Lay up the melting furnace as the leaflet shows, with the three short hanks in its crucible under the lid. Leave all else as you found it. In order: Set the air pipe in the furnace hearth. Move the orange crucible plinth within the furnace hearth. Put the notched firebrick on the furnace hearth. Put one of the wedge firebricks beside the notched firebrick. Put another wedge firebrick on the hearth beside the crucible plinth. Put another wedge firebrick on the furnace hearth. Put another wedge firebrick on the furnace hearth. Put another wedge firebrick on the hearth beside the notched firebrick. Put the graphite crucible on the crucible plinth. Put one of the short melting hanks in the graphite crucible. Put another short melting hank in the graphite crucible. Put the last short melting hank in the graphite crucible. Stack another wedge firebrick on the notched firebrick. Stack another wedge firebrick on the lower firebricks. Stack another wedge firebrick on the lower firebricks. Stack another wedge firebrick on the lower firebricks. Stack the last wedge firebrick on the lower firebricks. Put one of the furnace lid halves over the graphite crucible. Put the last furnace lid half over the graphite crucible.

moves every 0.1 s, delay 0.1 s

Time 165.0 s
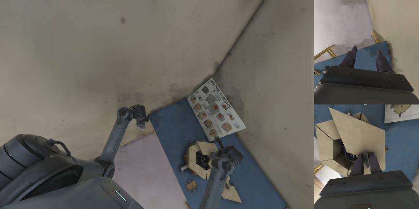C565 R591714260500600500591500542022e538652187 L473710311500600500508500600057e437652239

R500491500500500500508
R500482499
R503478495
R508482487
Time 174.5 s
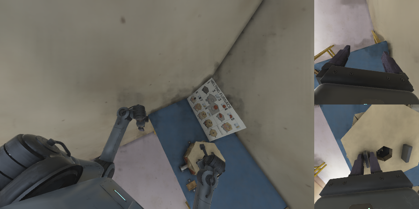C565 R568715249500600500590500543022e528652168 L473710311500600500508500600094e437652239

hold
R500498500
R500494500
R500487498500500500540
R500478495500500500540
R499476487500500500540
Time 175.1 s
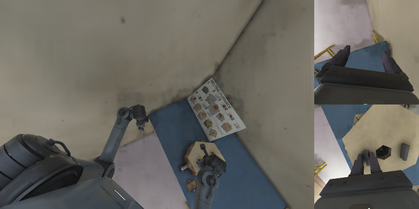C565 R568710248500600500590500543022e529652166 L473710311500600500508500600094e437652239

R498480475500500500540
R496487461499500500540
R495494450499500500540
R495499444500500500540
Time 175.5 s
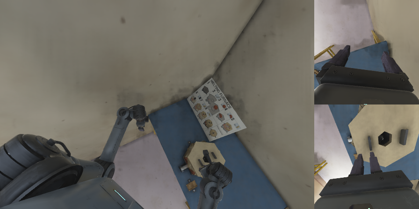C565 R567702235500600500590500543031e523648153 L473710311500600500508500600094e437652239

R494501442500500500540
R494501446500500500540e450479481
R496502456500500500527e454481494
R497503469e468486500
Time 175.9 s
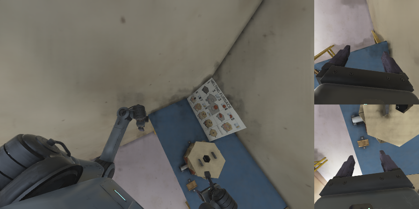C565 R564702211500600501590500543089e501639145 L473710311500600500508500600094e437652239

R499502484e484493501
R501501493e495498500
R500501497499500500500e500499498
Re501499498
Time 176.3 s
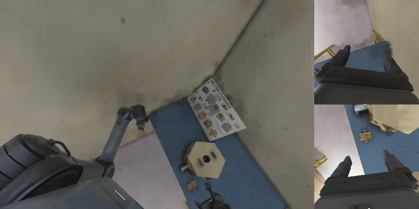C565 R564703204500600501590500543094e497637145 L473710311500600500508500600094e437652239

hold
hold
hold
hold
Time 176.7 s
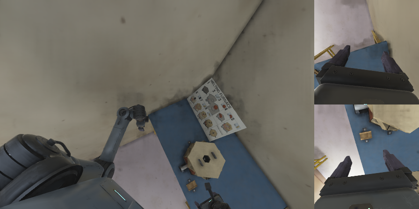C565 R564704204500600500590500543094e497637145 L473710311500600500508500600094e437652239

hold
hold
hold
hold
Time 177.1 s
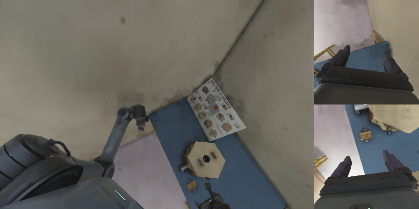C565 R564704204500600500590500543094e497637145 L473710311500600500508500600094e437652239

hold
hold
hold
hold
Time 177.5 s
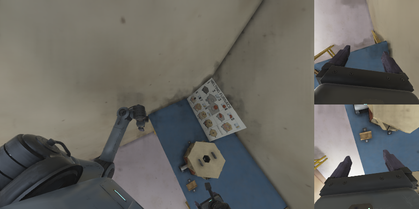C565 R564704204500600500590500543094e497637145 L473710311500600500508500600094e437652239

done
